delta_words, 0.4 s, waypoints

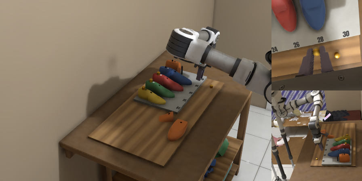R 274 838 1425, -14 99 8, 52 0 85, 15. Base. Camera 928, -2 54 84, 100 4 0

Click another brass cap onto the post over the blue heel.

R left 98 up 31 away 69 tipaway 0 close 8 B500500500
